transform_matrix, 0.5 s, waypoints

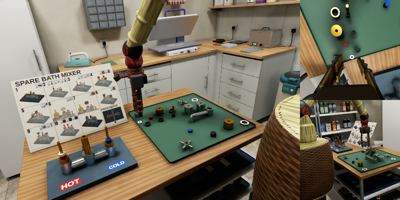R 687 180 72, 0 0 -100, -93 37 0, 48. Base. Camera -20 533 486, 78 -46 -42, -54 -84 -7
matrix: -0.365 -0.931 -0.001 0.687 -0.931 0.365 0.004 0.180 -0.004 0.002 -1.000 0.072; gripper: 0.048
base: 0.000 0.000 0.000

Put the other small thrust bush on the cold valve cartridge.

matrix: -0.340 -0.940 0.005 0.688 -0.940 0.340 0.000 0.178 -0.002 -0.004 -1.000 0.028; gripper: 0.042
